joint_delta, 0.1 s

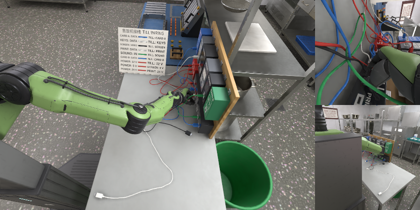R joints -19 66 62 -15 22, 358 -766 875, 0 -78 -63, 100 0 -1, 7, tips 15 32 125, 16 62 125, 7 45 62, -10 43 55. Torso joints 747. Base. Camera -253 -553 1628, 61 -1 -79, 2 -100 2

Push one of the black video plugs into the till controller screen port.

R504499495502497493t503525490i504476490m500500501r500500500 B500500500
